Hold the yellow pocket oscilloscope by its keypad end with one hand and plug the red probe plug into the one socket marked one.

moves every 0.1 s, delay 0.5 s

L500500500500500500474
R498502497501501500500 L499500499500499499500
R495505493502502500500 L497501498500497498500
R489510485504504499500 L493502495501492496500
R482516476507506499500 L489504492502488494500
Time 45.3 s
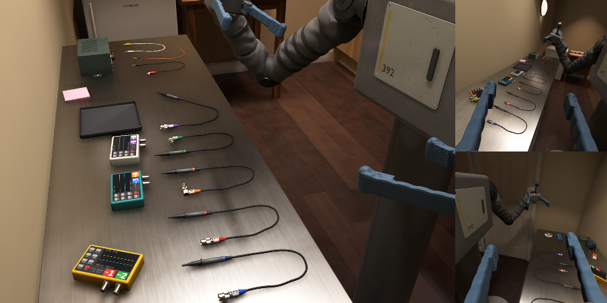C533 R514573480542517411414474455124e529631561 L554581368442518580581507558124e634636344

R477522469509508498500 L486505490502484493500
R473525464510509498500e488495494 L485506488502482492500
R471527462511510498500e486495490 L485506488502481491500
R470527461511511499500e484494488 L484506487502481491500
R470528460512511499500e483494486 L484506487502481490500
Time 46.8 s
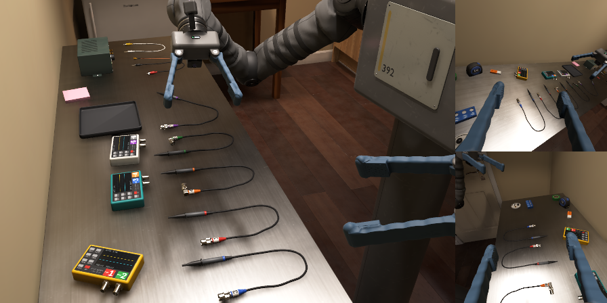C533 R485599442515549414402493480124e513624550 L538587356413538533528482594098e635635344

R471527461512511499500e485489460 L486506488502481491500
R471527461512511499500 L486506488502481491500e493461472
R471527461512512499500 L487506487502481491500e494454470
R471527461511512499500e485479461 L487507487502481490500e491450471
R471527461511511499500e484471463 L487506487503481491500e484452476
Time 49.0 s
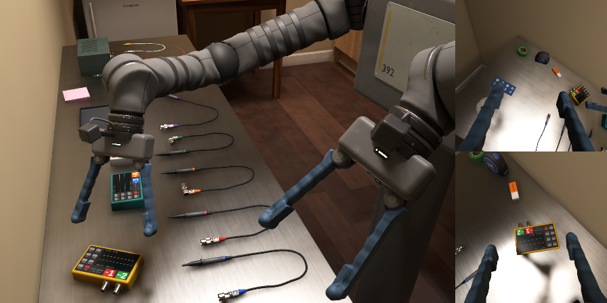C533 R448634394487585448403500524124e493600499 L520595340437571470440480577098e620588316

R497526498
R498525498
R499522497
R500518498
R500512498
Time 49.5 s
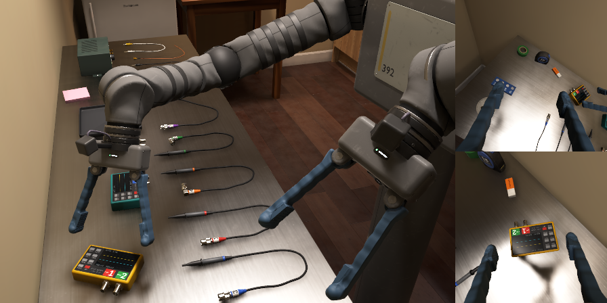C533 R446642393488585448403500523124e494603498 L520595340437571470440480578098e620588316

R500508500
R500504500
R500502500
hold
hold
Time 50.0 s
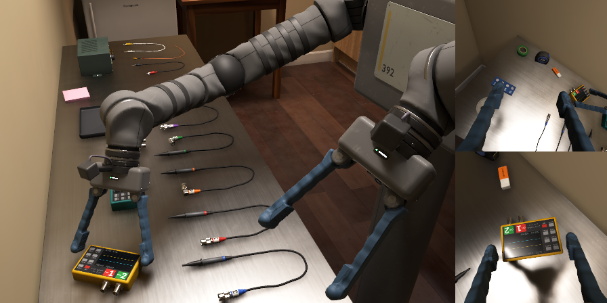C533 R445652392488585448403500523124e496607496 L520595340437571470440480578098e620588316

R500500500500500500460
R500500500500500500460
R500500500500500500460
R500500500500500500460
R500500500500500500490
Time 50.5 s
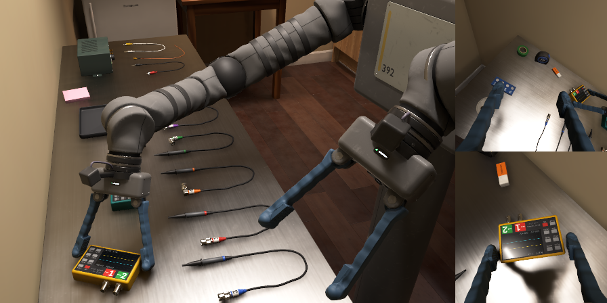C533 R445654392488585448403500523124e497608496 L520595340437571470440480578098e620588316

R500500500500500500490
R500500500500500500490
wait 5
R500499500500502500500 L499500500
R501498500500505500500 L499500499501499499500
R502496500500510500500e498499506 L498501499501497499500e496491498
R504496500500515500500e496496508 L497501498501496498500e495486497
R505497500500519500500e494492509 L497502498500494497500e492481497
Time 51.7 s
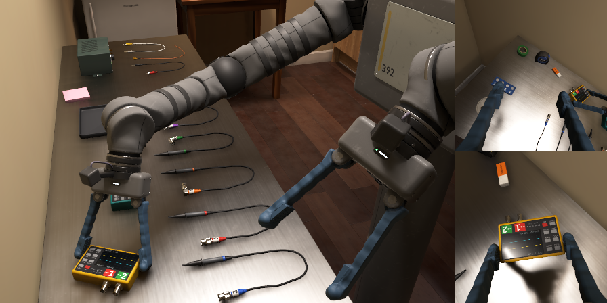C533 R445654392488585448403500523114e497608496 L520595340437571470440480578098e620588316

R506499500500521500500e494489507 L496502497501493496500e489480498
R505499501500522500500e493486504 L495503497501492496500e487478498
R505498501500523500500e493483500 L495503496501491496500e486477499
R505499500500523500500e493481495 L495503496501491495500e485477500
R505499500500522500500e493478491 L494503495501491495500e483478501
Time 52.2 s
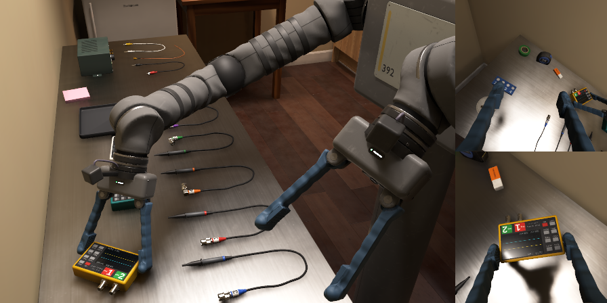C533 R446653392480585451407500537114e496607498 L519595340439573468437480575098e619585316

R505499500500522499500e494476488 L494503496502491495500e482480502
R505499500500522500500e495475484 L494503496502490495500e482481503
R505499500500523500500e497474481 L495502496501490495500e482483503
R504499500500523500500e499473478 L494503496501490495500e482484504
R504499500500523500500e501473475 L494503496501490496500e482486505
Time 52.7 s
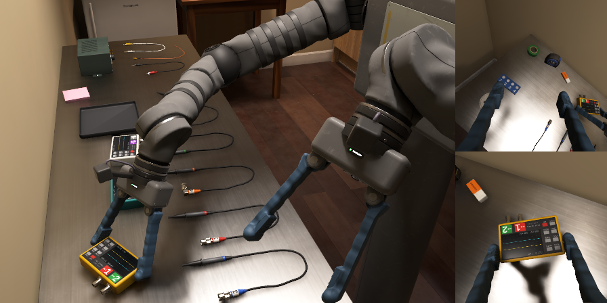C533 R448653392464585461426500567114e493601499 L516597338449577462426484566098e613576315

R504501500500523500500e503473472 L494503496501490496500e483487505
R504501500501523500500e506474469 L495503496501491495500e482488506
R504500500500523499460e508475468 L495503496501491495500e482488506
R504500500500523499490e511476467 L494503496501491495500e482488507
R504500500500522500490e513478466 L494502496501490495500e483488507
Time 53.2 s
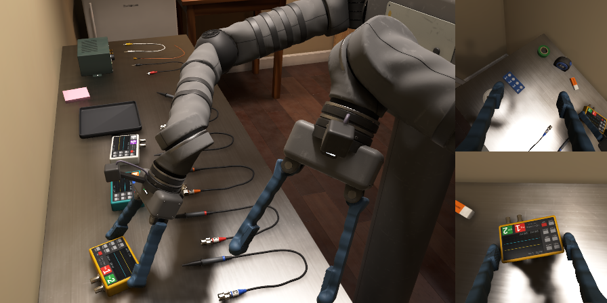C533 R451652392453585475454500589116e491590491 L514598336462581456416489553098e604567316

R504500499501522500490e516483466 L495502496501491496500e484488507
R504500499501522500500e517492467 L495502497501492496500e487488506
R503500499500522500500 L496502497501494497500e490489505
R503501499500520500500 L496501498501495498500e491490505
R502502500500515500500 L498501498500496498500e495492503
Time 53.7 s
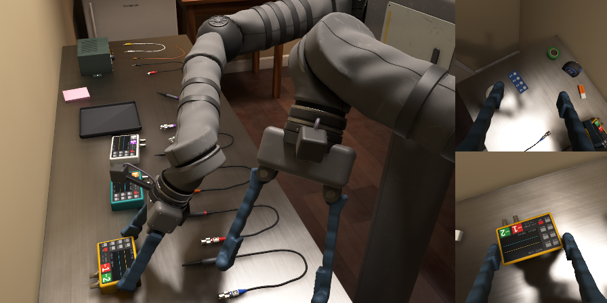C533 R452653392447585495492501600113e495576475 L511600334476585453408496538098e595560320

R502503500501509500500 Le496493503
hold
R501503500501502500500 L499500500
hold
hold
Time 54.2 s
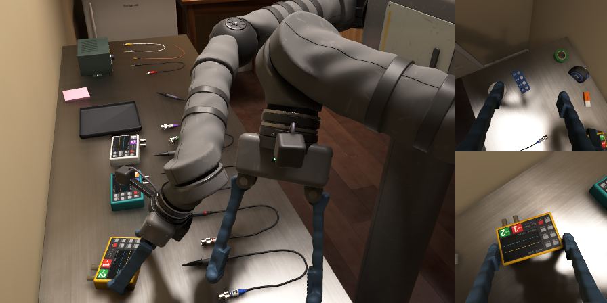C533 R454653391449585512524501597113e503575462 L509600333485587452404500529098e590555322

R500503501
R500500500500500500500
hold
hold
hold
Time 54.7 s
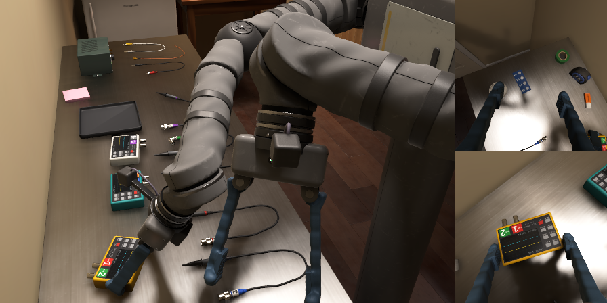C533 R454653391449585514528501596113e504576461 L509600333486586452404500528098e589554322

hold
hold
hold
hold
R500500500500500500511
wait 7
R501497500
R501492500
R503482500500499500500 L496503505e495497503
R506473502 L491506512e489494506
R509468510500497500500 L482512524e478489513
R513471521501494499500 L474517533e468486520
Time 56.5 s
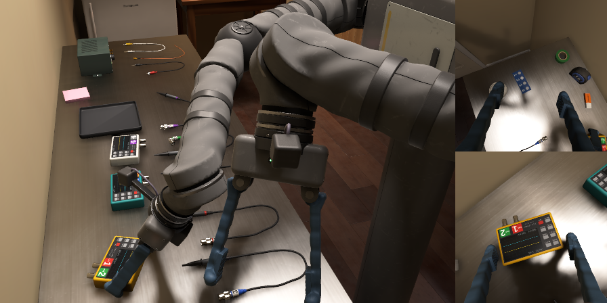C533 R454653391449585514528501596124e504575460 L509601333486586452404500528098e589555322

R516476536501490499500 L468521541e460485526
R520481548501487499500 L465523544e457487531
R522484555500486498500 L465523545e456495533
R523485557500485498500 L464524545e457504534
R523486557501485498500 L465525545e458505537
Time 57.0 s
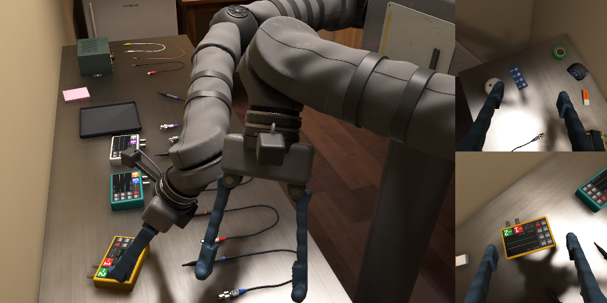C533 R457642394448585512524501597124e499566467 L503604340486586452404500528098e583551326

R523486557501485498500 L465524546e460508540
R523486558501485498500 L465523546e462512542
R522485558501485498500 L464524546501500501500
R523486558501485498500 L464524545
R523486557501485498500 L464524545
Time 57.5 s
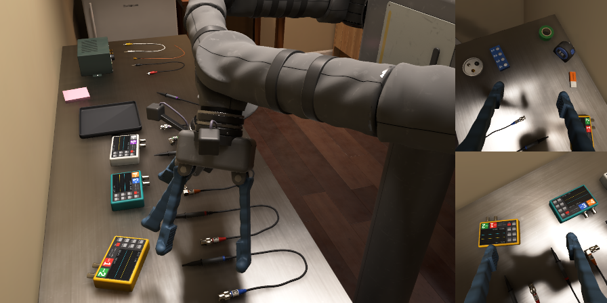C533 R466634415447585502504501600124e489557490 L489614358487586451404501527098e566549339

R522486556501485498500 L465524545e471517553
R521487552501486499500 L465524545e474515558
R517489541501489499500 L466523544
R512493529501493499500 L467521541
R506497515501496499500 L475517532
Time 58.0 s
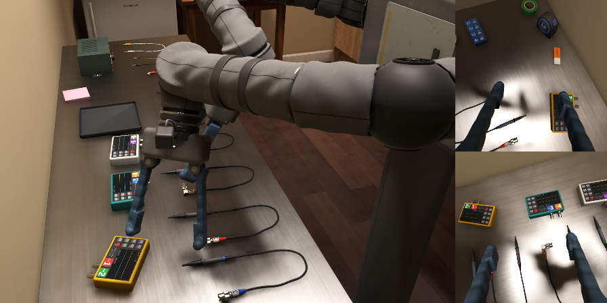C533 R477627443450586488478500597124e488550529 L471626381487587452404501527098e546556363

L482511521
L491506511
hold
hold
hold
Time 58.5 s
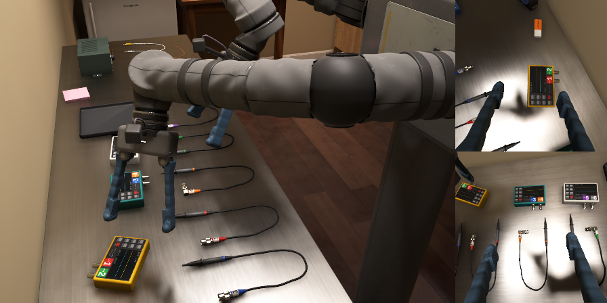C533 R484622460453586481462500593124e495549552 L456636400487587452404501527098e536565390

hold
L498500499502499500500
L497501498504497499500
L496503497508494498500
L495504497511492497500
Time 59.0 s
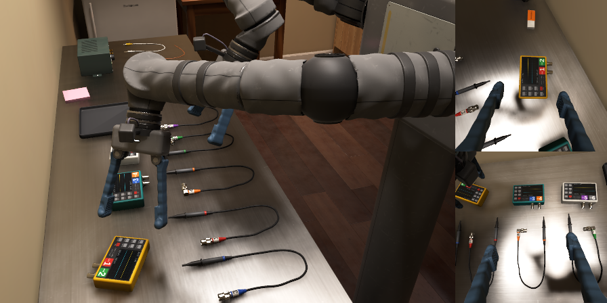C533 R484622460454587481462500593124e495549552 L454638403486587452404500527098e535567394

L494507496512492497500
L494511496511493498500
L496518497508495499500
L498522497
L499525498
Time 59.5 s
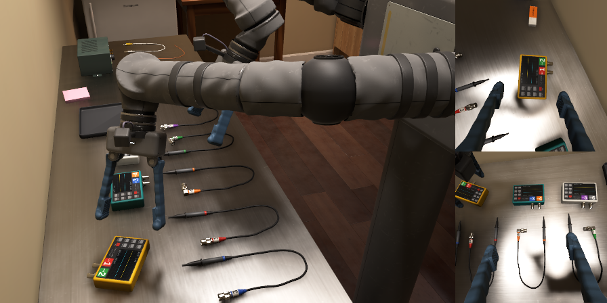C533 R484622460454587481462500593124e495549552 L453638402490590457403500523098e535568395

L499524498
L499522499500500500500
L499518499
L500512500
L500507499
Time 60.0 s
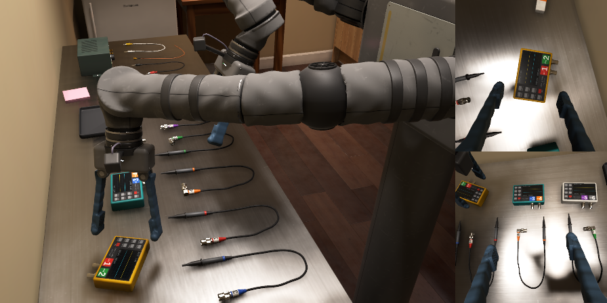C533 R484622460454587481462500593124e495549552 L451646400496595469401500514098e535575402

hold
hold
hold
hold
L500500500500500500460
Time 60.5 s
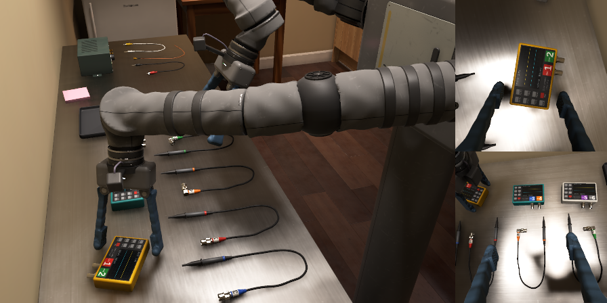C533 R484622460454587481462500593124e495549552 L451654400496595469401500514098e535579406

L500500500500500500460
L500500500500500500460
L500500500500500500460
L500500500500500500460
L500500500500500500490
L500500500500500500490
L500500500500500500490
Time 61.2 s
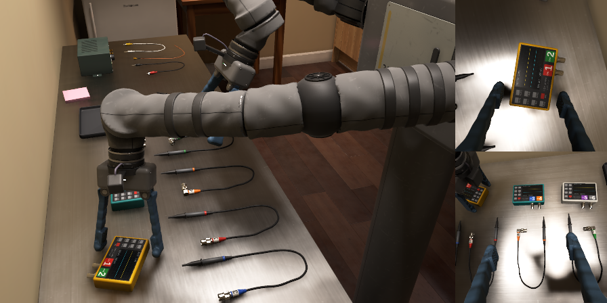C533 R484622460454587481462500593124e495549552 L451654400496595469401500514093e535579406

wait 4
R500500499500500500460 L500495500
R500501498500500500460 L500489501
R501502496500500499460 L500478502
R501503494500501499500 L500470503500501500500
R502503492 L500468502500504501500
R502504490500501499460 L501474499499508502500
R503505487500501499460 L502483496499513504500
